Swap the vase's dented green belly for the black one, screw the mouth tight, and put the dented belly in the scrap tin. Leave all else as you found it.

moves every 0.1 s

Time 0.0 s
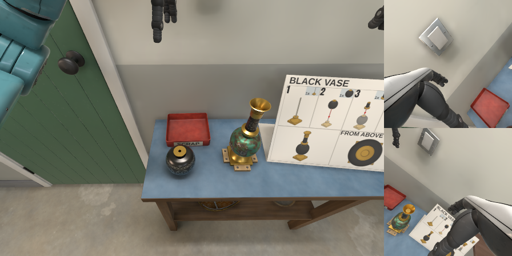C549 R570520309500600500514500599096t515488623i521606624m504606625e618517262 L485529349500600500485500401096t515512623i521394624m504394625e428528311

hold
R500498500 L500498500
R500494499e499494499 L500494499e501494498
R500488498e499489497 L500488499e501489496
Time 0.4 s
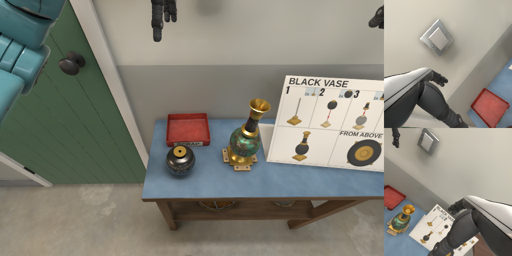C549 R570519309500600500515500599096t515488623i521606624m504606625e618518262 L485529349500600500485500401096t515512623i521394624m504394625e428529311

R500483498e499484495 L500482498e502485495
R500480499e497481496 L500479499501500500500e504483495
R500475500e496478497 L500475500e505480494
R500474500501500500500e496477496 L500474500e505478494
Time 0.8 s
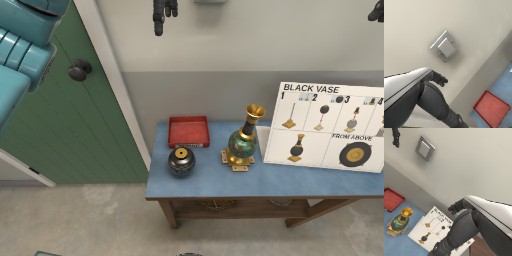C549 R571517312500600500514500599096t515488623i521606624m504606625e617518264 L485527352500600500485500401096t515512623i521394624m504394625e430529312

R499479499e498480496 L500479499e504481495
R500483500e498483496 L500483500e502484495
R500484501e498482496 L500484501e502484495
R500481500e498481496 L500481500e502482495
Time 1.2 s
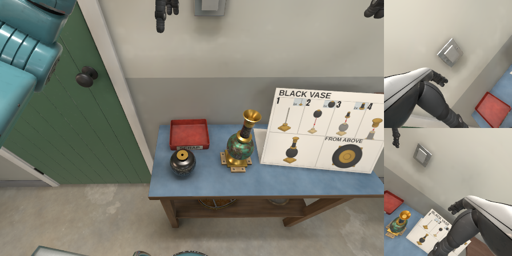C549 R571518315500600500514500599096t515488623i521606624m504606625e617518265 L486527356500600500485500401096t515512623i521394624m504394625e432529313

R500482499e498482496 L500482499e502483495
R500481500e498481496 L500481500e503482495
R500481501e498480496 L500481501e502482495
R500482500e498481496 L500482500e502482495
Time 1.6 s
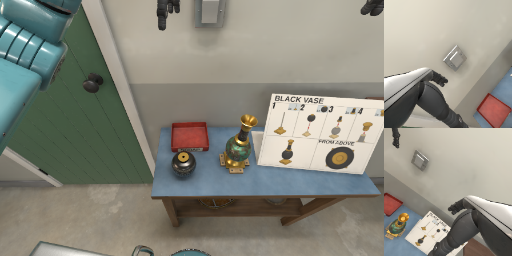C549 R572517318500600501515499599096t515488623i521606624m504606625e616517267 L486527359500600500485500401096t515512623i521394624m504394625e434530314

R500481500e498480496 L500481500e502481495
R500480501e498479496 L500481500e502481495
R500479500e498478497 L500479500e503480495
R500478500e498477497 L500477501e504478495
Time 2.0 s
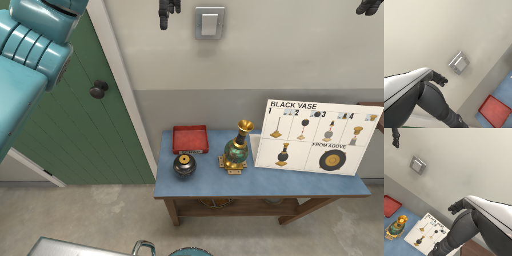C549 R572518321500600500515500599096t515488623i521606624m504606625e616518268 L487527362500600500485500401096t515512623i521394624m504394625e435531315

R500478501e498476496 L500477501e504478496
R500480501e498479497 L500480500e503481496
R500480500e498479498 L500481501e503481496
R500479500499500500500e498478497 L500480501e503480496
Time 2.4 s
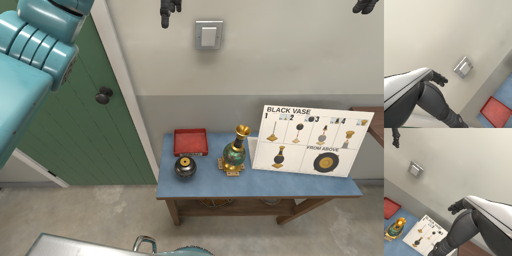C549 R572518324500600500515499599096t515488623i521606624m504606625e616517269 L487528364500600500486500401096t515512623i521394624m504394625e437530315

R500480501e498478497 L500481500e504481497
R500483501e499481497 L500483500499500500500e504484497
R501487501e501485497 L500487501e504487498
R501492501e502490497 L500492501e503493498
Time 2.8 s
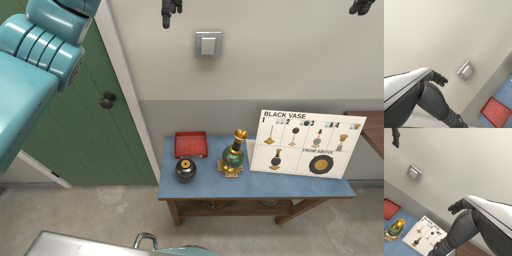C549 R573520326500600499515501599096t515488623i521606624m504606625e615518270 L487529366500600499485499401096t515512623i521394624m504394625e439532316

Le502499499
L501500500
hold
hold
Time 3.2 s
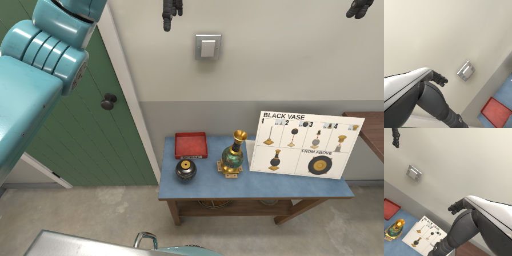C549 R573521326500600500515500599096t515488623i521606624m504606625e616518269 L487530367500600499485499401096t515512623i521394624m504394625e440533316

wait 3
Li501500500m501500500
Li502500500m502500500
hold
Li502500500
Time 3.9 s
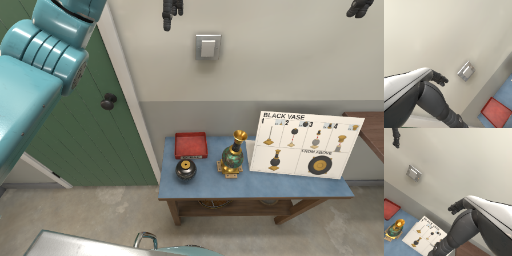C549 R573520326500600500515500599096t515488623i521606624m504606625e616518269 L488530367500600499485499401096t515512623i524395624m506394625e440533316

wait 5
Ri501500500m501500500
Ri502500500m502500500
hold
hold
hold
Ri501500500
hold
R498503499500499500500t500503501i500494501m500497500 L499502499500502500500t500497501i500506501m500503500
R492516497500494500500t500508501i500488501m500491500e507503493 L498509496500511500500t500492501i500512501m500509500e484506500
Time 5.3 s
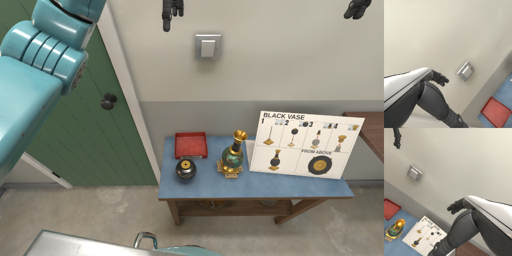C549 R572521326500600500514500599096t515488623i524604625m506606625e616518269 L487530366500600499484499401096t515512623i524396625m506394625e439533316

R485530496500489500500t500511501i500486501m500488500e512505487 L497518492500523500500t500489501i500514501m500512500e470510499
R479541494500485500500t500512500i500488500m500488500e513512487 L495527488500535500500t500488500i500511500m500512500e465520497
R475547492500482500500t500511500i500489500m500488500e511520492 L494534485500543500500t500490500i500504500m500510500e468529495
R474551492500481500500t500512500i500489500m500488500e509524495 L493538483499548500500t500495500i500503500m500505500
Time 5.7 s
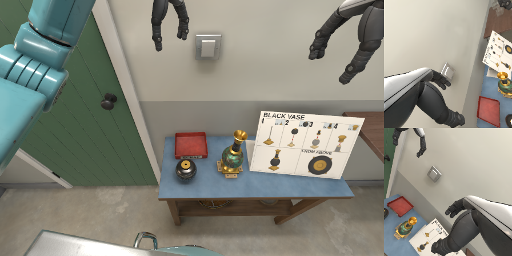C549 R563540323501600500489500599068t515504624i524585626m506589625e621523265 L485543361499600500434500425071t515497624i524411626m506410625e426541315

R475551493500481501500t500514500i500490500m501488500 L493539482499550500500t500497500i500501500m500501500
R475551492500481501500i500495500m501494500 L493540482500551500500t500493500i500504500m500502500
R474551492500481501500t500504500i500497500m500495500 L494540483500552500500t500499500i500499500m501500500
R474551492500481500500t500498500m500499500 L494540483499552500500t500495500i500502500m500503500
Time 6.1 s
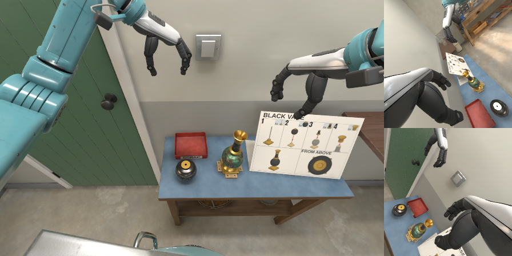C549 R553560320500600500465500594050t515515624i524578626m507581625e623534264 L483558354499600501402500481065t515492624i524413626m506411625e421553312

R475551492500481500500t500505499i500496499m500496499 L494540482499551500500t500502500i500499500m500501500e503509499
R475551492500481501500t500502500i500499500m500498500 L494540482499551500500e500497501
R474550492500481501500t500505500i500497500m500497500 L493540482499551501500e500487503
R474550492500481500500t500499500i500501500m500499500 L493539483500551500500e505483505
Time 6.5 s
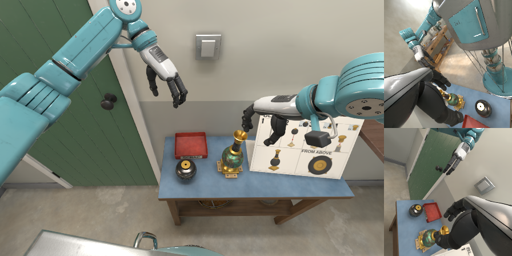C549 R542581317500600500440500580045t515517624i524576625m507577625e621545266 L480575346500600500416500554066t515494624i524412626m506412625e421553312

R476548493500482500500t500499500i500501500 L493539483500551500500e510485505
R480540494500486501500 L494539483500550500500e514484506
R485530495500489501500 L494538483500550500500e516484506
R491518497500493500500 L494537483500549500500e517485505
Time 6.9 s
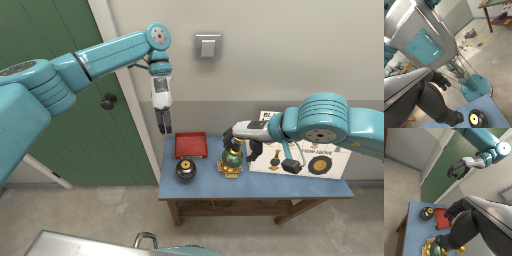C549 R532600314500600500423500564045t515516624i524577625m507577625e618554268 L477594338500600501485499599067t515494624i524412626m506412625e426546314

R496508498 L494535484500545501500e517487504
R499503499 L495527488500535501500e514489503
L496518492500524500500e509494502
L498510495500513500500
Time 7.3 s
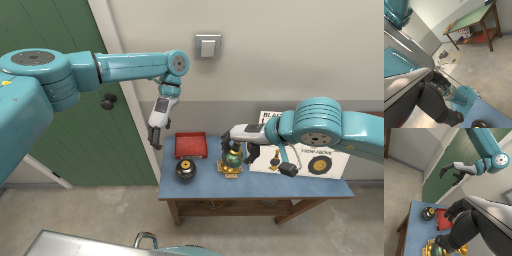C549 R532601313500600500422500563045t515516624i524577625m507577625e617556268 L475604333500600501531499595067t515494624i524412626m506412625e432542316

L499504498500506500500
L500502499
hold
L500500500500500500500
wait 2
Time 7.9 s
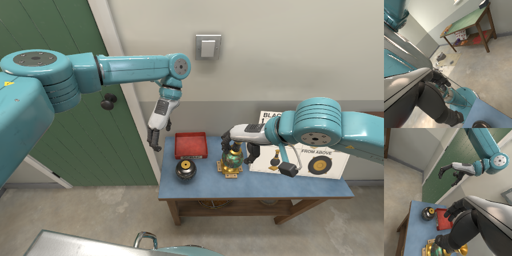C549 R532601314500600500422500563045t515516624i524577625m507577625e617556268 L475605333500600500534500594067t515494624i524412626m506412625e432542316

B501499499
B504492496
B510481490
B516469483
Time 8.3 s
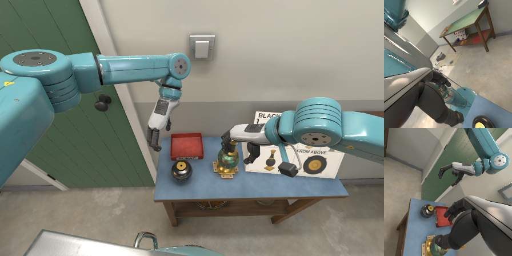C549 R532601314500600500422500563045t515516624i524577625m507577625e616556269 L476605333501600501534499594067t515494624i524412626m506412625e431542315

B521458477
B525451473
R501500500 B526448471
B526448471
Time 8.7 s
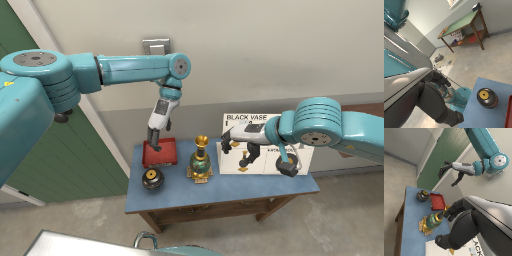C549 R532601313500600500422500563045t515516624i524577625m507577625e617555268 L475605333500600500534500594067t515494624i524412626m506412625e432542315

B524451473
B521458477
B517468482
B511479488
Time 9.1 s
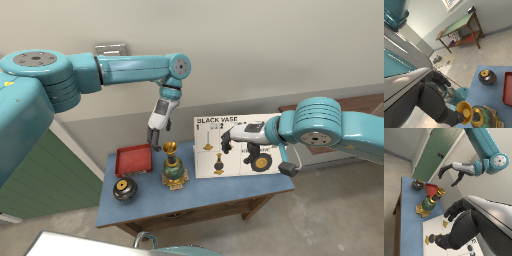C549 R532601314500600500422500563045t515516624i524577625m507577625e616555268 L475605333500600500534500594067t515494624i524412626m506412625e431542315

B504491494
hold
hold
hold
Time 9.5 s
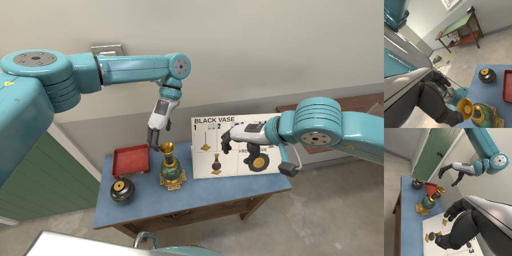C549 R532601314500600500422500563045t515516624i524577625m507577625e618556269 L475605333500600500534499594067t515494624i524412626m506412625e433542316

hold
hold
hold
hold
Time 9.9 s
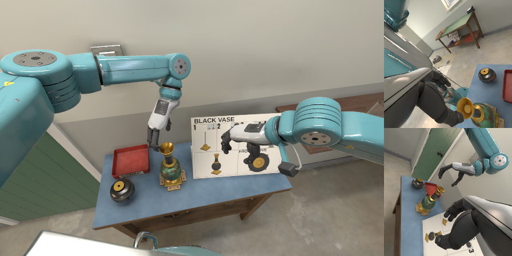C549 R532601314500600500422500563045t515516624i524577625m507577625e617556269 L475605333500600500534500594067t515494624i524412626m506412625e432542316

hold
hold
L501510501
L502521502
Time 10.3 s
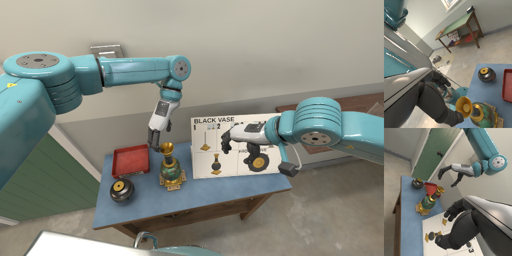C549 R532601314500600500422500563045t515516624i524577625m507577625e617556269 L475608333500600500534500594067t515494624i524412626m506412625e433543316

L503530502
L503535502
L502535501
L500532501500500500500
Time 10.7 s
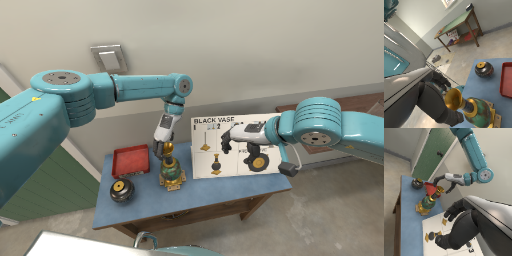C549 R532601314500600500422500563045t515516624i524577625m507577625e617556268 L476622334500600500534500594067t515494624i524412626m506412625e437551315

L500525500e508511498
L500518500
L500509500
hold
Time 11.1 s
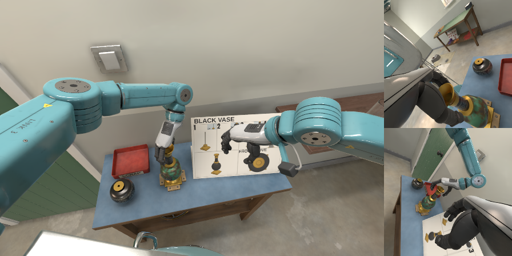C549 R532601314500600500422500563045t515516624i524577625m507577625e617556268 L476629334500600500534500594067t515494624i524412626m506412625e440555314

hold
L500500500t500497500i500502500m500503500
Lt500495500i500504500m500505500
Lm500505500
Lt500495500i500504500m500505500
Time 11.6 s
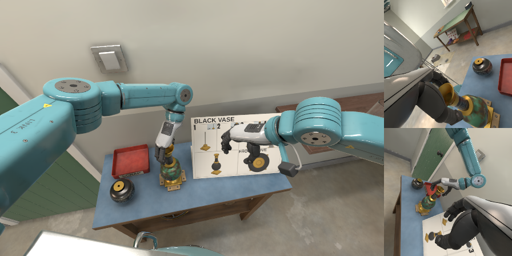C549 R532601314500600500422500563045t515516624i524577625m507577625e617555268 L476629334500600500534500594061t515491624i524415626m506416625e440555314

Lt500496500i500504500m500505500
Lt500496500i500505500m500505500
Lt500496500i500505500m500505500
Lt500496500i500505500m500505500
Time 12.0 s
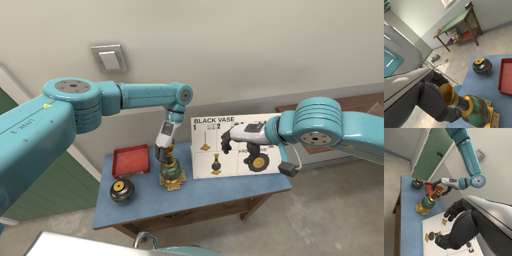C549 R532601314500600500422500563045t515516624i524577625m507577625e617556268 L476629334500600500534500594049t515486624i524421626m506422625e440555314

Lt500496500i500505500m500505500
Lt500496500i500506500m500505500
Lt500496500i500506500m500505500
Lt500496500i500506500m500505500
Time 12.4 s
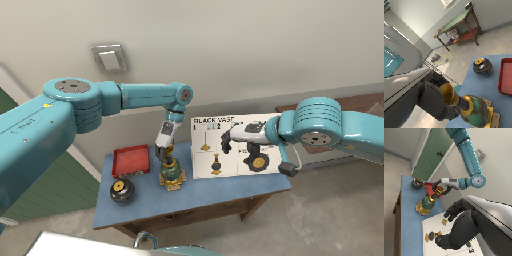C549 R532601314500600500422500563045t515516624i524577625m507577625e617555268 L476629334500600500534500594040t516482624i524427626m506428625e440555314

Lt500496500i500506500m500505500
Lt499496500i500506500m500505500
Lt499496500i500506500m500505500
Lt500494499i499504499m500503499
Lt502480495i498510497m500509496
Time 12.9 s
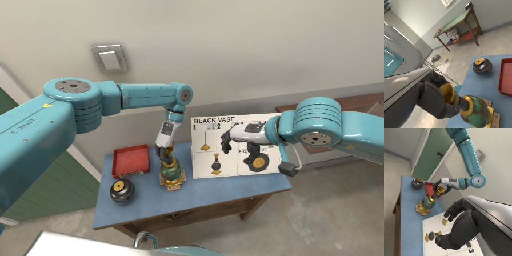C549 R532601314500600500422500563045t515516624i524577625m507577625e617555268 L476629334500600500534500594030t515478625i524433626m506433626e440555314

Lt503468489i498516494m500515493
Lt504466487i498518493m499516492
Lt503466487i497520493m499518492
hold
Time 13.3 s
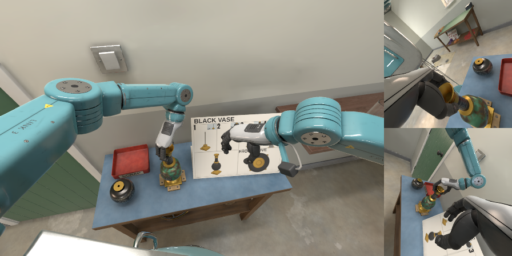C549 R532601313500600500422500563045t515516624i524577625m507577625e617555268 L476629334500600499534501594026t516474624i524434625m506434625e440556314

hold
hold
L500499500501477500500
L500500500501455500500
L500500500501446500500e460501496
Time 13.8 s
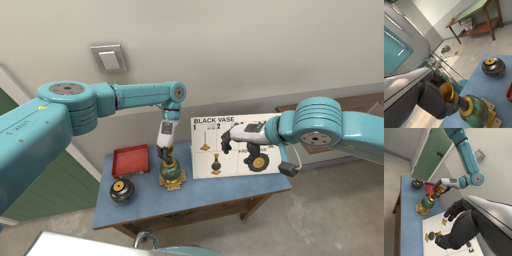C549 R532601314500600500422500563045t515516624i524577625m507577625e617555268 L476629334499600499502501600026t515474624i523433625m506434625e435557313

L500500500502446500500
L500500500502446500500
L500499500501446500500e447498484
L500500500501446500500
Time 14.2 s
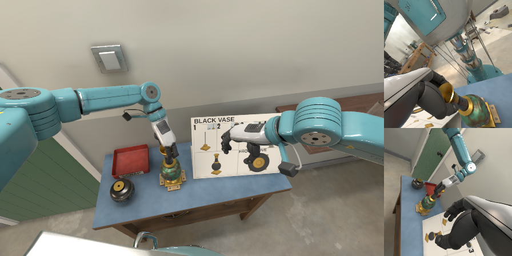C549 R532601314500600500422500563045t515516624i524577625m507577625e617556268 L476629334500600499429500571026t515474624i523433625m506433625e414557309

L500500500501447500500
L500499499501452500500e464488483
L500500499501458501500e476480490
L500500499501462502500t504468488
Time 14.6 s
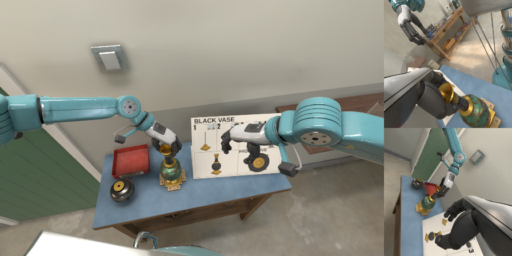C549 R532601314500600500422500563045t515516624i524577625m507577625e617556268 L476629334501600500400501506026t515474624i523433625m506433625e399553302

L500500499500466501500
L500500499500470501500e492493496
L501500498500472501500e492509492
L501500498499469501500e491527486
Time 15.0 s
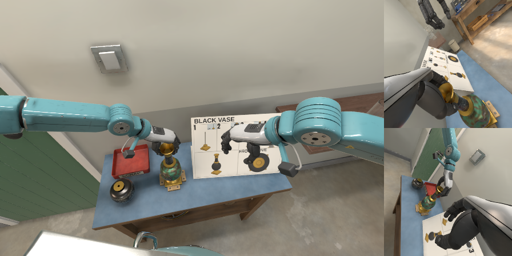C549 R532601313500600500422500563045t515516624i524577625m507577625e617556268 L476629334501600500408501461026t515474624i523433625m506433625e394550299

L501500499499462502500e494541482
L500500501500455502500e502544484
L499500502500450502500
L500499501500446501500
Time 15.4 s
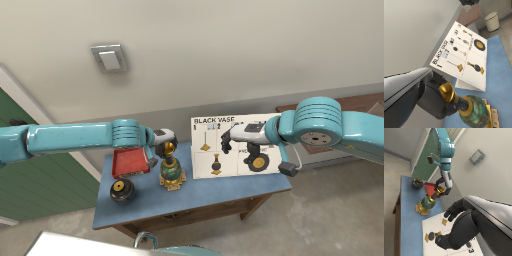C549 R532601314500600500422500563045t515516624i524577625m507577625e617555268 L476629334501600500449500414026t515474624i523433626m506433625e394567292

L500499501500445501500
L501499501499445501500t503475492i498516495m500514494
L501499501499444501500t501491498i500505499m500505498e550527511
L501499500499448502500t500501500i500499500m500499500
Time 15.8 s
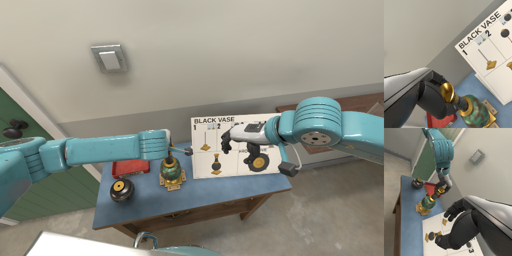C549 R532601314500600500422500563045t515516624i524577625m507577625e617555268 L476629334502600501527501404027t515474624i524433626m506433625e410580295

L501499499499467502500t500501500i500499500
Lt501501500i499498500m500499500
Lt501501500i500497500m500499500
L499500500499503501500t500505500i500494500m500495500
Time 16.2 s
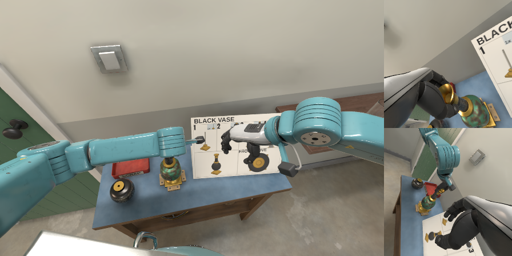C549 R532601314500600500422500563045t515516624i524577625m507577625e617556268 L477629334500600501553501415031t515477624i523431626m506431626e418583296

L500500500499521500500t500506501m500494500
L500500500499541500500m500496500e462480498
L499500500500551500500t500501501
L499500499500553500500t500499500
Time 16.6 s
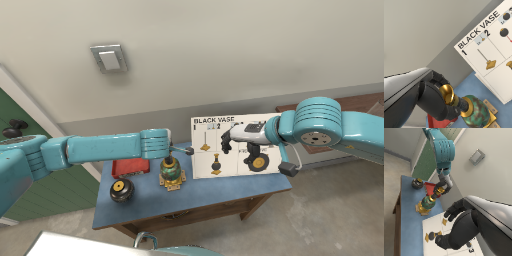C549 R532601313500600500422500563045t515516624i524577625m507577625e617555268 L477629334500600500506500400042t515482625i523426626m506425626e406576295

L500500498499553500500e462470491
L500500499499553500500
L499500500500550500500
L499500500500546499500e489470506
